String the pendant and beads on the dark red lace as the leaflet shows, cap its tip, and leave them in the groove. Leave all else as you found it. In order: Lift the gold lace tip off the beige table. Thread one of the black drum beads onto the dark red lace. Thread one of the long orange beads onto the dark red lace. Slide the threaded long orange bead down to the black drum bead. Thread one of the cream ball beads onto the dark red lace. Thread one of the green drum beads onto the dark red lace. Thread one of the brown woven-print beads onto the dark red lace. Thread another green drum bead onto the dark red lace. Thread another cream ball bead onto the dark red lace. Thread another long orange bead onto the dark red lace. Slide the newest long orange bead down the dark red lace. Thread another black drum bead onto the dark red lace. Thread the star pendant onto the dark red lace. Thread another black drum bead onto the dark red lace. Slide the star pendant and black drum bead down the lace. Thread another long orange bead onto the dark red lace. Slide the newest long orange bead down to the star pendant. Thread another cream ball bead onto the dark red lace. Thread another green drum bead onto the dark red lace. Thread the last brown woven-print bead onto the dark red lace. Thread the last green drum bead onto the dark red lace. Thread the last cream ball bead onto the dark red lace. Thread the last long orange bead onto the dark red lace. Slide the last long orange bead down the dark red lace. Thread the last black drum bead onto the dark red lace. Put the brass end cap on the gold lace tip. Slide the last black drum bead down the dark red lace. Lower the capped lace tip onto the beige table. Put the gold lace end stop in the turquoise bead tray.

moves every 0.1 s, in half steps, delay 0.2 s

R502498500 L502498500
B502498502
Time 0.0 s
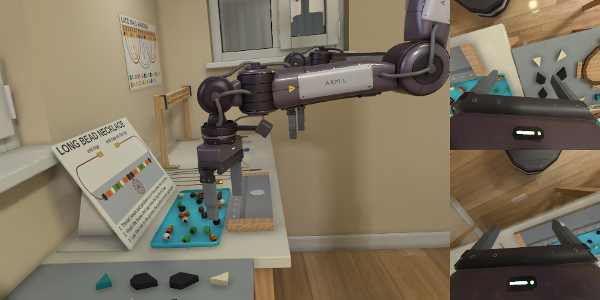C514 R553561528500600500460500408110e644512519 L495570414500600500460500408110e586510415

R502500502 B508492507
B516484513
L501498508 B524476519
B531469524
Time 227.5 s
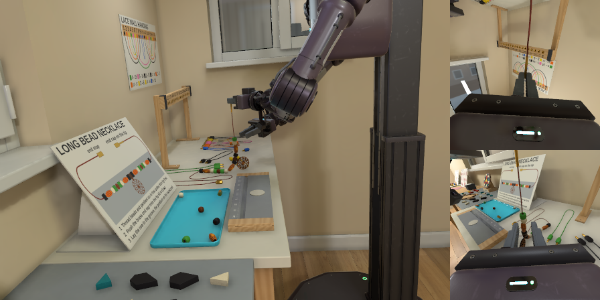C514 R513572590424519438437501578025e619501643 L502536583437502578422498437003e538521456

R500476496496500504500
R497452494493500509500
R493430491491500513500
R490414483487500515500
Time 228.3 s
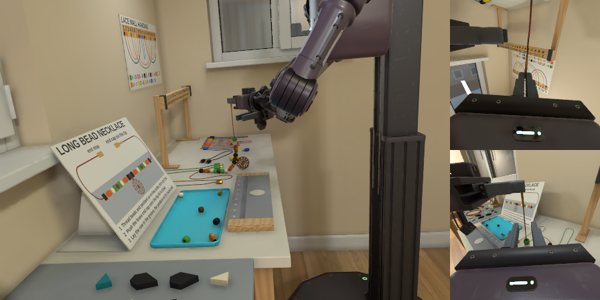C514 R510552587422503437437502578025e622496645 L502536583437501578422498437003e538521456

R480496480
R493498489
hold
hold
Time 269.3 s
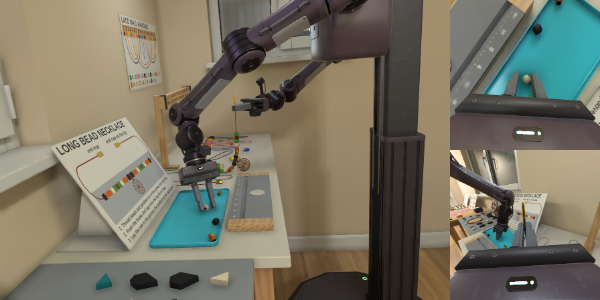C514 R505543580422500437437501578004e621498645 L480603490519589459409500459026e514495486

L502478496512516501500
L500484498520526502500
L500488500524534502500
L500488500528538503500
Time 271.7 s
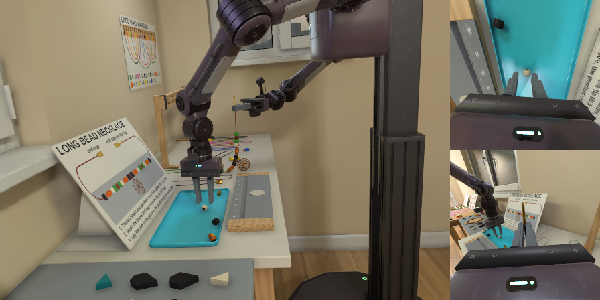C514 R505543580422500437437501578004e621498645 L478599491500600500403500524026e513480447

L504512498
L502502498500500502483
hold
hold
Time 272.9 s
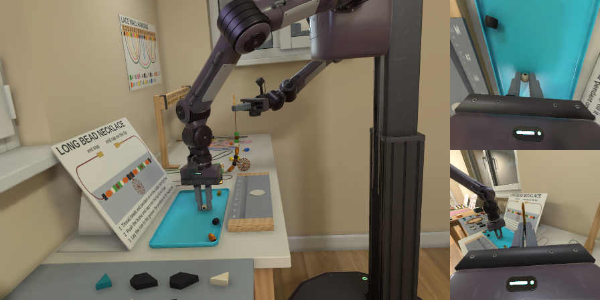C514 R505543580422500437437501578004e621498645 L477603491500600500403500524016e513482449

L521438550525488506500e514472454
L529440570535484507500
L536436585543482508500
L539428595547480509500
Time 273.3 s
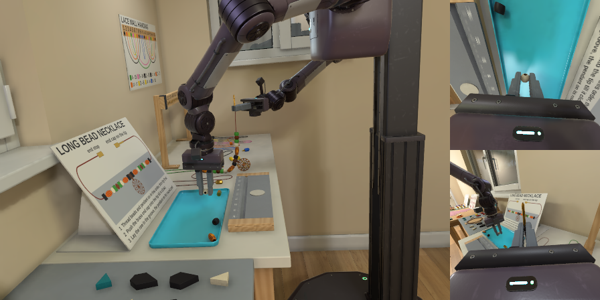C514 R505543580422500437437501578004e621498645 L480592498497599511402495519016e515477441

L540424599547478511500
L538422599549478511500e534510460
L538422599549478511500e531514469
L538420597549478511500e526524481
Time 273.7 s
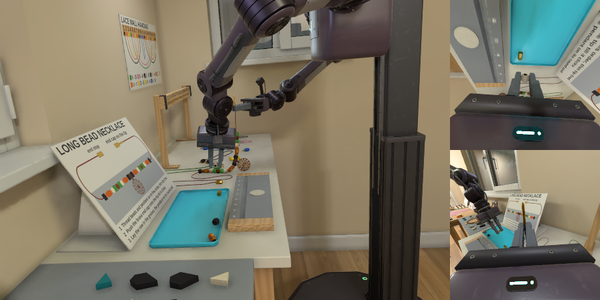C514 R505543580422500437437501578004e621498645 L488576518486590542401485500016e523477428

L539420595549478511500e521532490
L539420595549478511500e514542503
L537418595550478513500e508554517
L539416595550478513500e503566534
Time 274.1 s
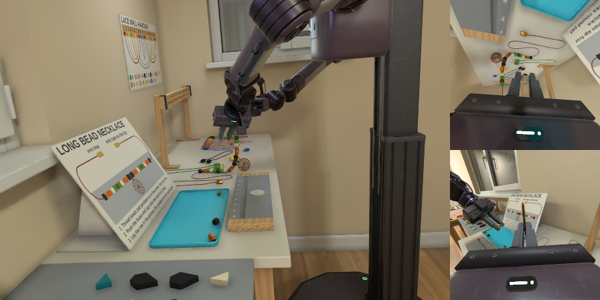C514 R505543580422500437437501578004e621498645 L496559540470568568405481477016e528482424

L539418591549478511500e501578552
L537420587547478511500e503590572
L532430579543478512500e506592586
L525440572539480510500e511584593
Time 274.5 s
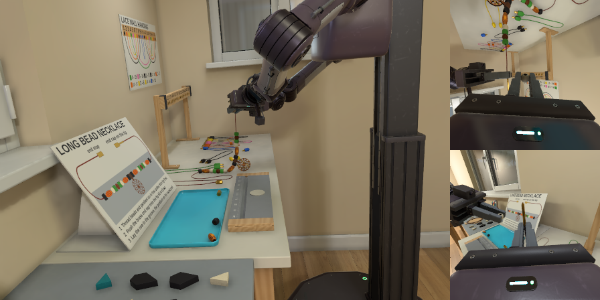C514 R505543580422500437437501578004e621498645 L504540561453536581412487455016e529495431

L506460562533484509500e512564585
L489478549527488507500e511544571
L483492534517492506500
L486498519510496503500
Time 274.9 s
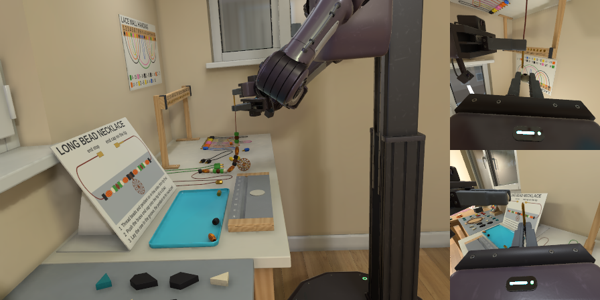C514 R506543580422500437437501578004e621498645 L508527577440509579420497440016e531513449

L493498509
hold
hold
hold
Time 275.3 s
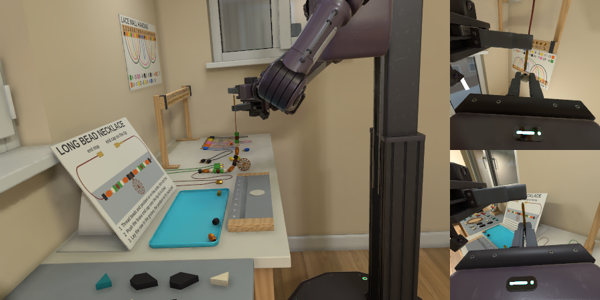C514 R505543580422500437437501578004e621498645 L505526583437500577423501437016e533516457

L504500498
L504506498
L506514497
L504516498
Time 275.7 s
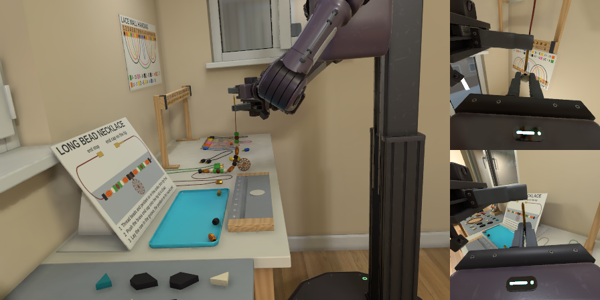C514 R505543580422500437437501578004e621498645 L505526583437500577423501437016e533516457

L504516498
L502516496
L502514496
L502508498
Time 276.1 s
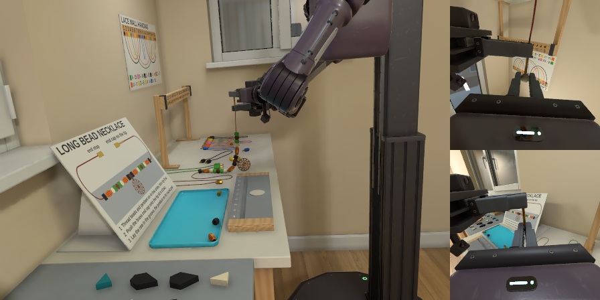C514 R505543580422500437437501578004e621498645 L506530583437500577423501437016e534518457

hold
hold
hold
L502498498500500500510
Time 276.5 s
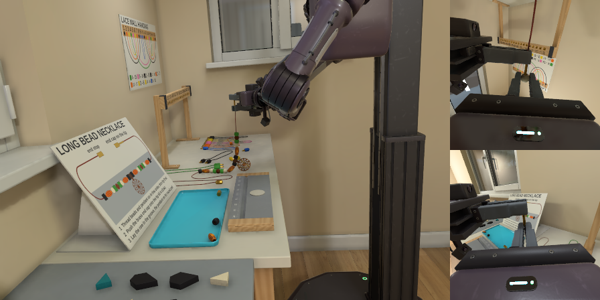C514 R505543580422500437437501578004e621498645 L505532583437500577423501437016e534518457

L502498498500500500506
hold
hold
hold
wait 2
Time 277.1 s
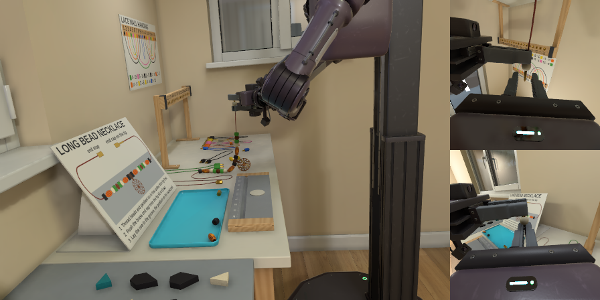C514 R505543580422500437437501578004e621498645 L505532583437500577423501437026e534518457

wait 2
L504498498498500502500
L504496498496500502500
L502496498496500500500
L502498498496500500500
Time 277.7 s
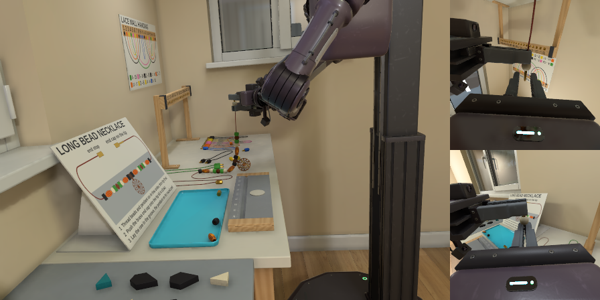C514 R505543580422500437437501578004e621498645 L506532583437501577423499437022e534518457

L502498498
hold
hold
L502498498500500500478
hold
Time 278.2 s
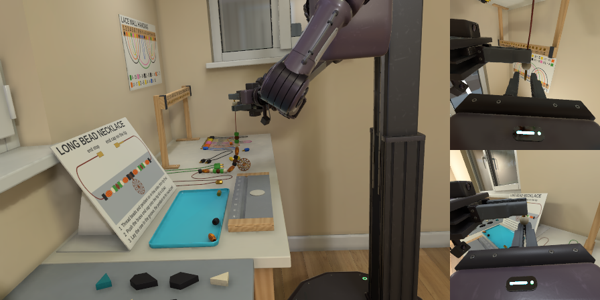C514 R505543580422500437437501578004e621498645 L506532583437502577423498437022e534518457

hold
hold
hold
hold
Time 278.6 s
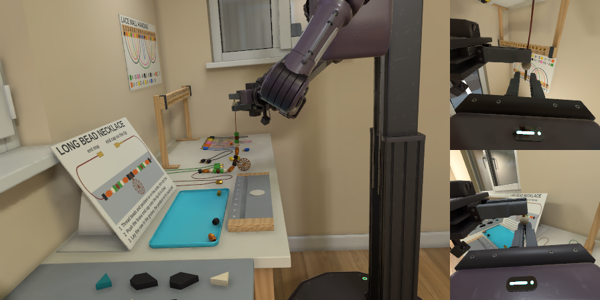C514 R505543580422500437437501578004e621498645 L506532583437502577423498437013e534518457

hold
hold
R502498498500500500510
R502498498500500500509
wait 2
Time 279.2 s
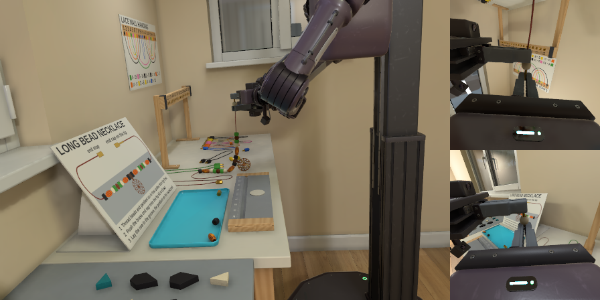C514 R505543580422500437437502578004e621498645 L506532583437502577423498437003e534518457

hold
R502498498500500500497
hold
hold
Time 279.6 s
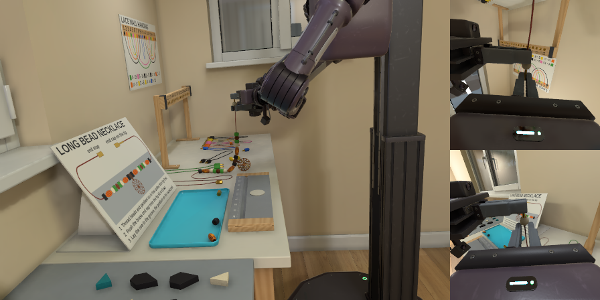C514 R505543580422500437437502578011e621498645 L506532583437502577423498437003e534518457

R502506498502500498500
R502516498504500496500
R500536500509500491500
R496562500515500485500
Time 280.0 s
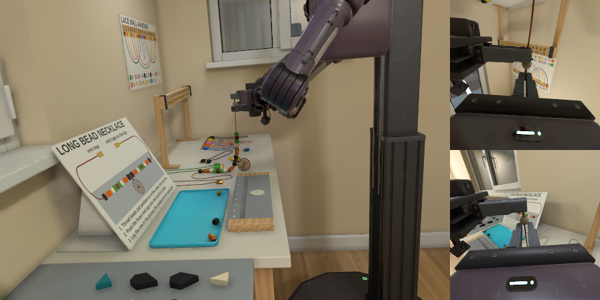C514 R505544580422501437437502578011e621498645 L506532583437502577423498437003e534518457

R501566508514500483500
R518556518513500485500
R535538529509500489514e511478509
R550514535
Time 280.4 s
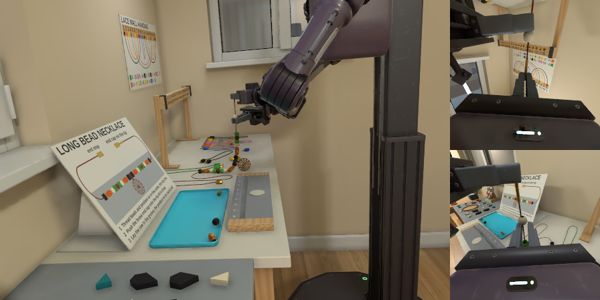C514 R505557582423516438437502578011e618499645 L505532583437503577423498437003e534518457

R549500531 L504500496
R534498521 L502500496
R517498510
R508498501
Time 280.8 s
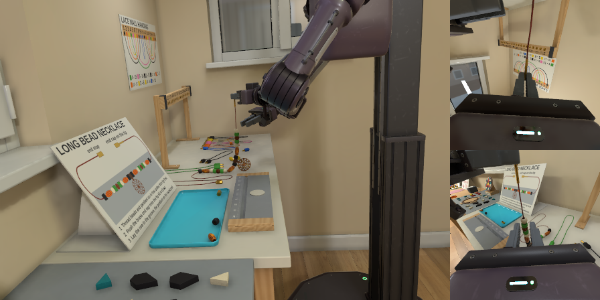C514 R515560589424520438437502578024e621492648 L506532583437502577423498437003e534518457

hold
hold
hold
hold
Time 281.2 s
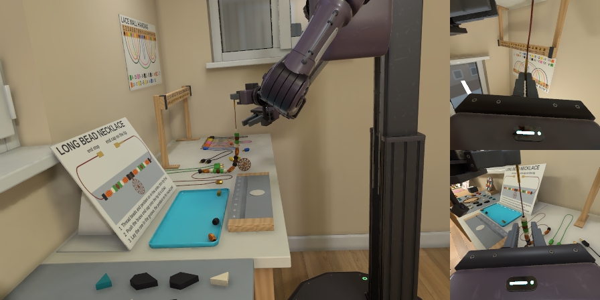C514 R516560590424520438437502578025e622490648 L505532583437502577423498437003e534518457

hold
R500490498498500502500
R498480496497500506500
R497462492493500511500
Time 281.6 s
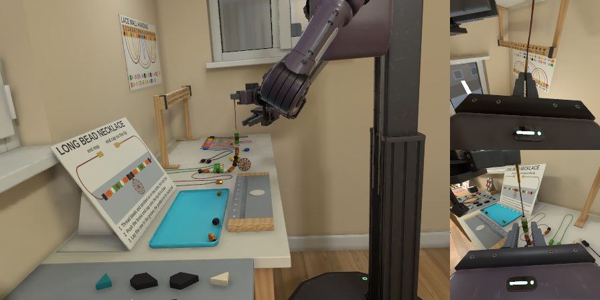C514 R516560590424520438437502578025e622490648 L506532583437502577423498437003e534518457

R495446488489500513500
R486436479487500515500
R475434472486500517500
R467456467491500513500
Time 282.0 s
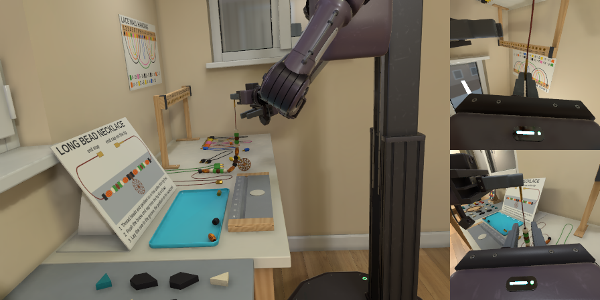C514 R515551588423509437437501578025e623489648 L506532583437502577423498437003e534518457

R462482465
R471494473
R484498483
R495498490500500500500
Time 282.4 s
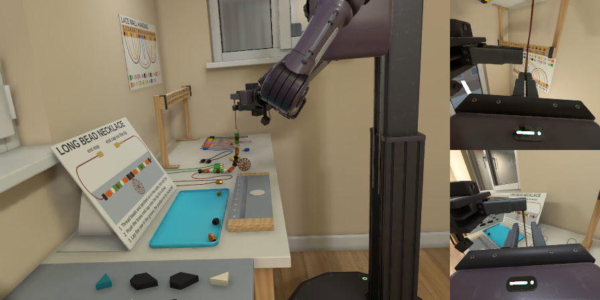C514 R507543581422500437437501578025e622495646 L505532582437502577423498437003e534518457

R500498496
hold
R502500498500500500475
hold
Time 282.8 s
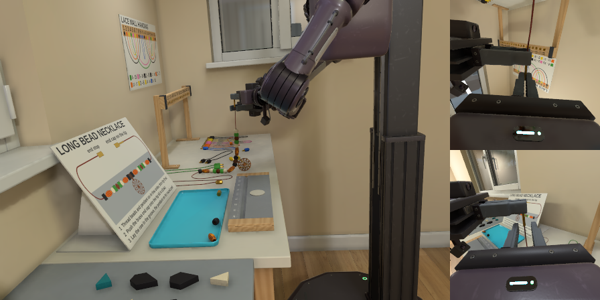C514 R505543580422500437437501578025e620498645 L506532583437502577423498437003e534518457

hold
hold
hold
R502498500
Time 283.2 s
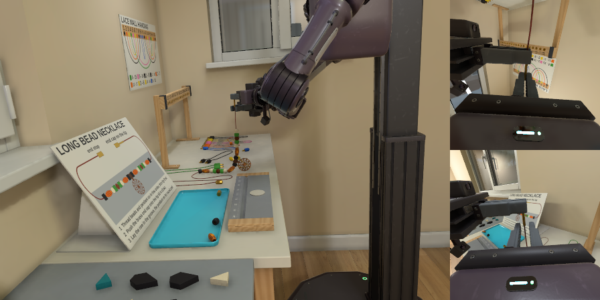C514 R505543580422500437437501578009e620498645 L506532583437502577423498437003e534518457

hold
hold
L502498498500500500510
L502498498500500500509
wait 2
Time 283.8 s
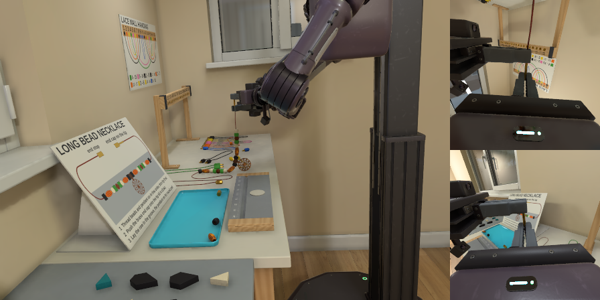C514 R505543580422500437437501578004e620498645 L505532583437502577423498437003e534518457

hold
hold
L504500496500500500510
L509500489498500498500
L516500478496500496500e496492484
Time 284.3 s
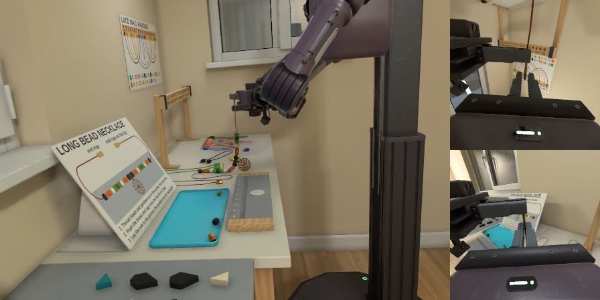C514 R505543580422500437437501578004e620498645 L505532583437502577423498437012e534518457

L524506459489502495500
L524514439483504490500
L506532415477504486500
L488548399472506483500e498432400
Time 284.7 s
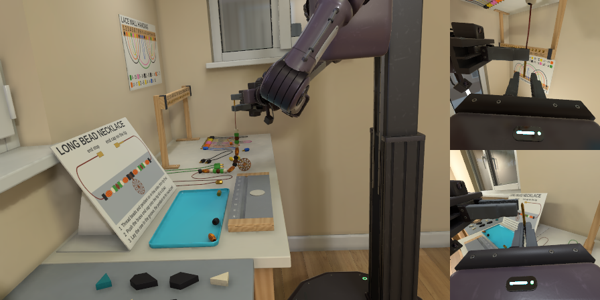C514 R505543580422500437437501578004e620498645 L509533578437508578422497437022e534516452

L479556389470506481500e500414398
R502498498 L475560384468506481500e513410404
R504492500 L475560384466506481500e524410413
R506486499 L477560384466506479500e529416427
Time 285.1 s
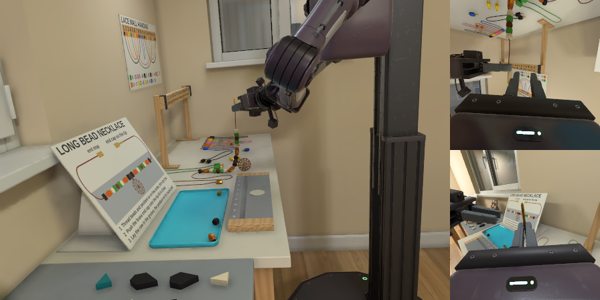C514 R505543580422500437437501578004e620498645 L507542557443531576419494441022e534502431

R508484497 L478560382466506479500e532426441
R506484497 L478560382466506479500e530438455
L476558382466508479500e525448467
R502496500 L476558380466508479500e518460480
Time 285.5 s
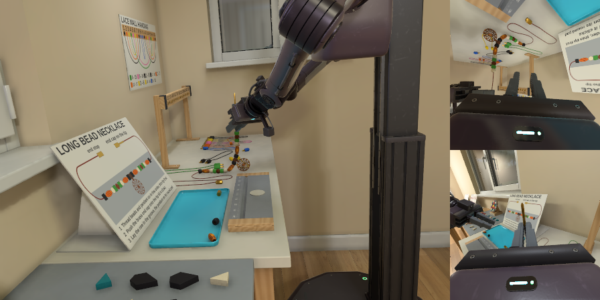C514 R506541580422500437437501578004e621496646 L501556531452557567416492447022e541484414

R502498500 L476558378466506479500
L476558380466506479500
L476556380466506479500
L476556380466506479500
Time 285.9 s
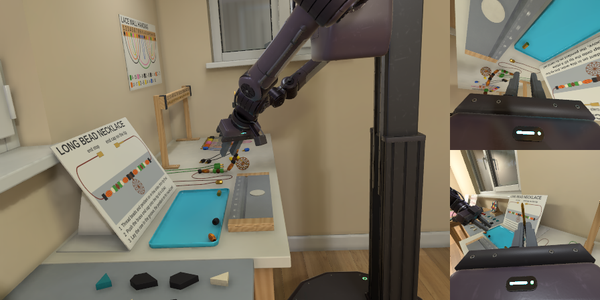C514 R506540580422500437437501578004e621495646 L496569504466579551412492453022e546475409

L476556380466506479500e471496515
L478554380466506479500e462498522
L479550384466506481500
L481546391468506483500
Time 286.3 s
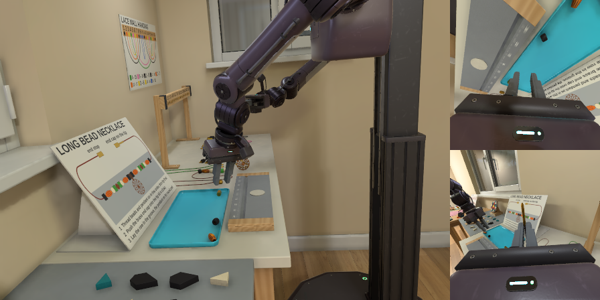C514 R506540580422500437437501578004e621495646 L490582477482594530409495459022e544473410

L485538411475504486500
L489528433481504490500
L493520450485502491500
L495514464487502493500
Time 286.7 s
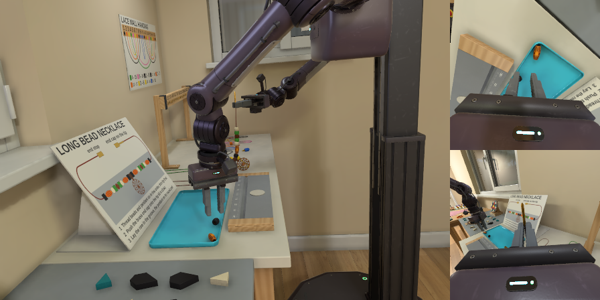C514 R506540580422500437437501578004e621495646 L486592454495599509407499463022e536475415

L498506482
L500500496
hold
hold
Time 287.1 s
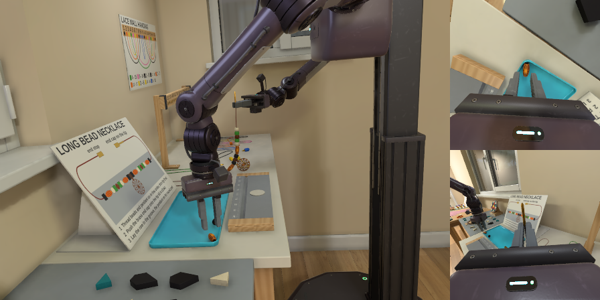C514 R506540580422500437437501578004e621495646 L484595446500600500406500465022e533476418

hold
hold
R502500504 L500500504
hold
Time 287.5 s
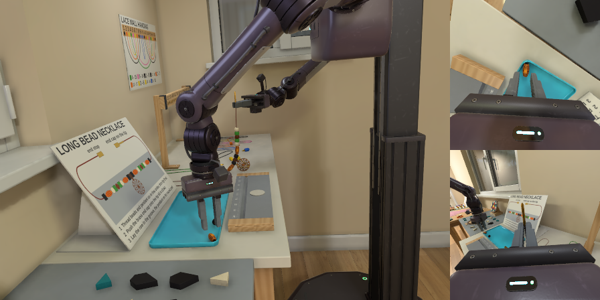C514 R506540580422500437437501578004e621495646 L484595446500600500406500465022e533476418

hold
hold
hold
hold
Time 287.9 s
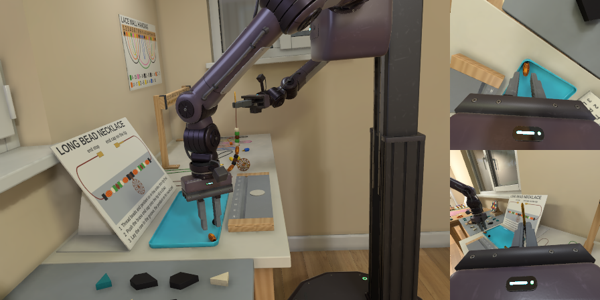C514 R506540580422500437437501578004e621495646 L484596446500600500406500465022e533477418

L502498500
hold
hold
hold
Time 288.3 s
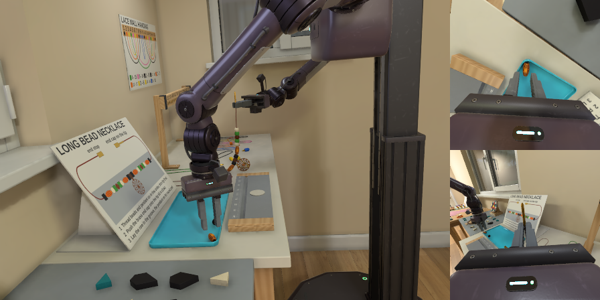C514 R506540580422500437437501578004e621495646 L484595446500600500406500465022e533477418

hold
hold
hold
hold
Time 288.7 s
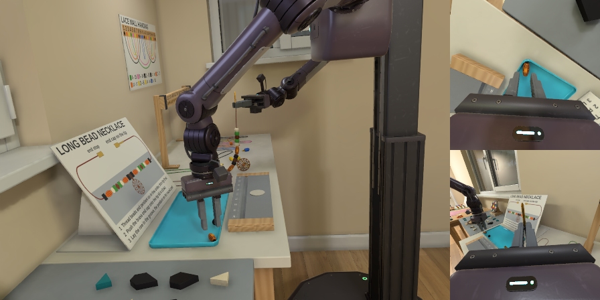C514 R506540580422500437437501578004e621495646 L484595446500600500406500465022e533477418

hold
L500506500
L498514502
L498522502500502500500
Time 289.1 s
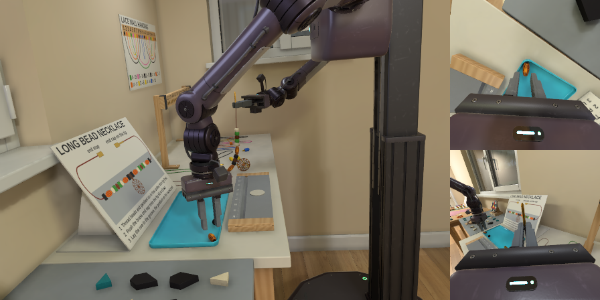C514 R506540580422500437437501578004e621495646 L484595446500600500406500465022e533477418

L498524500
L498518498
L494508497
L492504497
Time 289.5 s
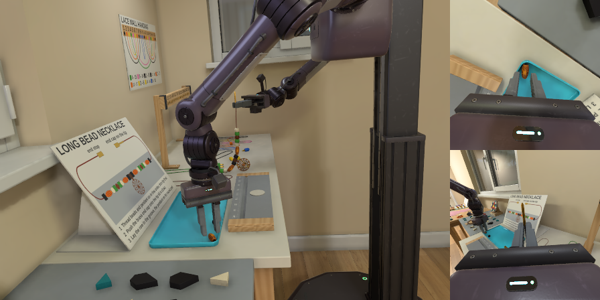C514 R506540580422500437437501578004e621495646 L483600446500600500406500466022e531479420

L494506499
L498508498
L498512498e489502511
L500508500500500502500e493500507
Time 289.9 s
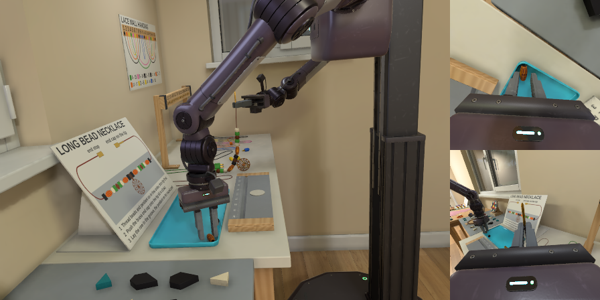C514 R506540580422500437437501578004e621495646 L482602446501600500406501466023e530480422

L502500500500500502486
hold
L502498500
hold
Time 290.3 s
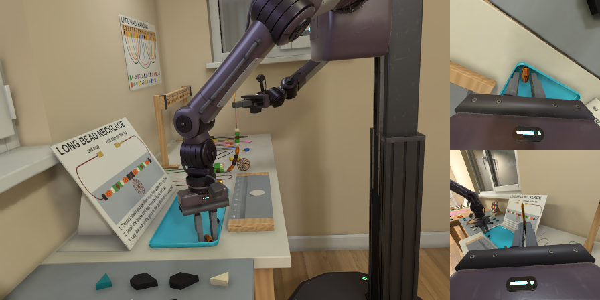C514 R506540580422500437437501578004e621495646 L481604446500600500406500466022e529481423

hold
hold
L502496500
L502488500
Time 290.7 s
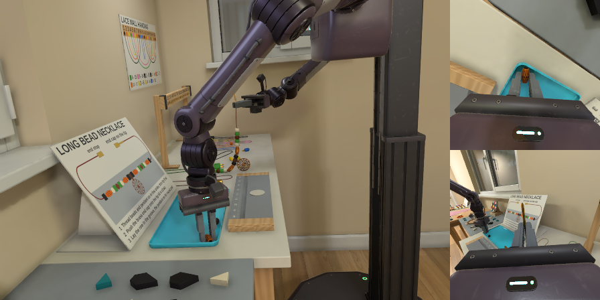C514 R506540580422500437437501578004e621495646 L481604445500600500406500466015e529481423

L502476502
L506458516504500502500
L509444533509498505500
L517442567517496510500
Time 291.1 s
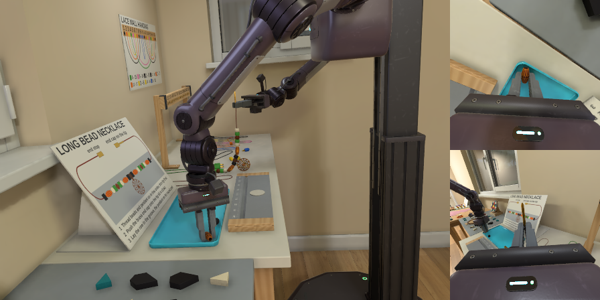C514 R506540580422500437437501578004e621495646 L481601446500600500406500466015e530479421

L523442596526494516500
L527440610532494517500
L527438614534494517500e536488474
L527436616534494519500e530486479
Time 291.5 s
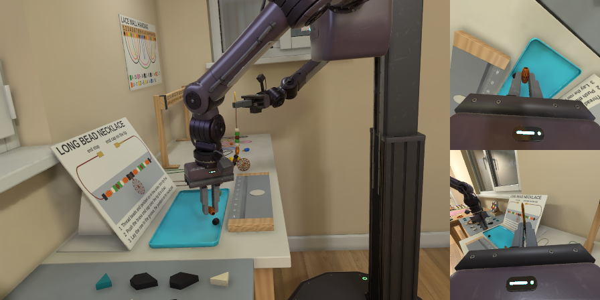C514 R506540580422500437437501578004e621495646 L484589460492599513407497463015e537474414

L527436616532494519500
L527436614532494519500
R502498500 L527434614534496519500
L527434614534496519500
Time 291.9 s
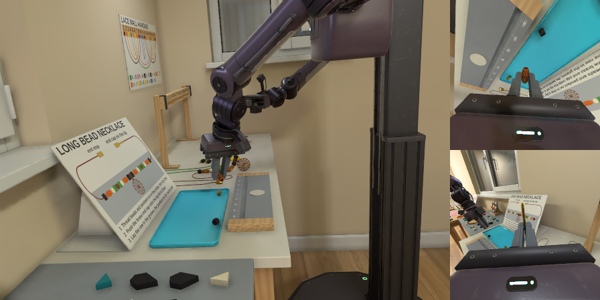C514 R506540580422500437437501578004e621495646 L490575485477591535410494457015e544472409

L527434614532494519500
L527432614532494519500e483516512
L527432612534494519500
L529432612534494519500
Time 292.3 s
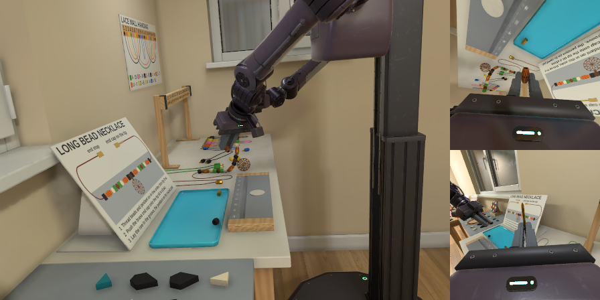C514 R506540580422500437437501578004e621495646 L496560511463575555413493452015e546475408

L531432610532494519500
L529430610532494519500
L529432610532494519500e456572567
L529432610534494519500e458582584
